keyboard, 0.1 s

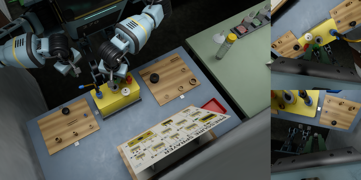R -284 821 451, 1 100 1, -59 1 -81, 16. L -94 816 411, -1 100 1, -97 -1 25, 23. Base. Camera 1141, 0 92 40, 100 0 0

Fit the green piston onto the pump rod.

R> x4 L> a7 s3 e1 x6
